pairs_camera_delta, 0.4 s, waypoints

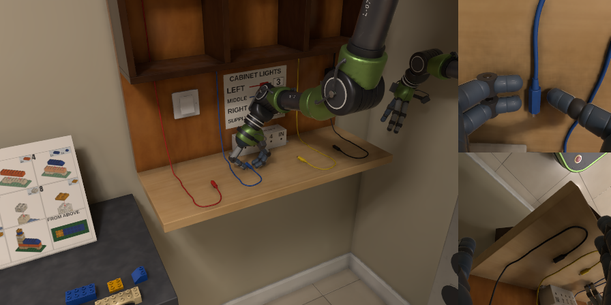R 554 -103 1285, -31 89 34, -17 31 -94, 126, tips 0 -75 146, 12 74 147, -12 74 147. L 68 50 1199, 4 89 46, -92 21 -32, 23, tips 0 21 129, 12 -20 130, -12 -20 130. Base. Camera 590, -4 -89 -45

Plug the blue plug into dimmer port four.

R: position x=+0 y=+0 z=+1 | L: position x=+1 y=+7 z=+4 rotation rx=-0.4 ry=+0.1 rz=-0.3 grip=+2 thumb thumb_x=+0 thumb_y=+1 thumb_z=+1 index index_x=+0 index_y=+0 index_z=+0 middle middle_x=+0 middle_y=+0 middle_z=+0 | base forward=+0 left=+0 turn_left=+0.0
